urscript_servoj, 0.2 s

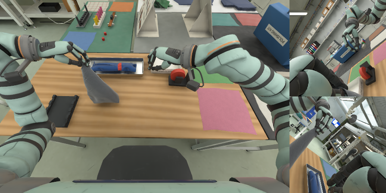R joints 55 54 -33 134 77 -61 41, 419 -25 1073, 24 43 -87, 43 76 49, 0, tips 10 33 103, 19 43 106, 3 44 106. L joints 35 32 22 122 133 -119 19, 417 202 1091, 17 -47 -86, -29 81 -50, 0, tips 9 -33 105, 16 -41 105, 4 -42 106. Torso joints 239. Base. Head 0 52. Camera 134 1 1349, 51 0 -86, 0 -100 0
servoj([0.9657, 0.9402, -0.5830, 2.3373, 1.3406, -1.0691, 0.7189]) # right
rq_move(255) # right
set_thumb([0.010, 0.033, 0.103]) # right
set_index([0.019, 0.043, 0.106]) # right
set_middle([0.003, 0.044, 0.106]) # right
servoj([0.6152, 0.5514, 0.3797, 2.1320, 2.3224, -2.0850, 0.3380]) # left
rq_move(255) # left
set_thumb([0.009, -0.033, 0.105]) # left
set_index([0.016, -0.041, 0.105]) # left
set_middle([0.004, -0.042, 0.106]) # left
set_torso([0.239])
set_base([0.000, 0.000, 0.0000])
set_head([-0.0005, 0.9000])

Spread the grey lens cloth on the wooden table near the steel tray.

servoj([0.9462, 0.9658, -0.5800, 2.3131, 1.3755, -1.0440, 0.6588]) # right
rq_move(161) # right
set_thumb([0.011, 0.016, 0.103]) # right
set_index([0.019, 0.061, 0.106]) # right
set_middle([0.004, 0.058, 0.105]) # right
servoj([0.6673, 0.5246, 0.3337, 2.1528, 2.2698, -2.0744, 0.3916]) # left
set_thumb([0.015, -0.053, 0.097]) # left
set_index([0.016, -0.027, 0.099]) # left
set_middle([0.004, -0.035, 0.102]) # left
